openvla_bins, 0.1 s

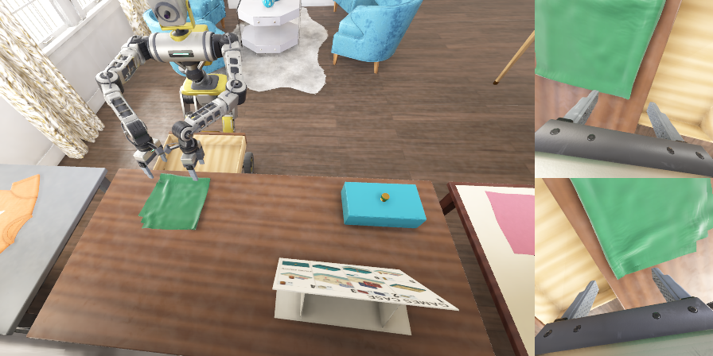R -482 -47 1045, 3 65 76, -30 73 -62, 93. L -296 -36 1023, 5 64 76, 10 -76 64, 85. Base. Camera 1674, -6 -57 -82

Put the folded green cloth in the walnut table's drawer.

128 128 128 128 128 128 217 128 128 128 128 128 128 204 128 128 128
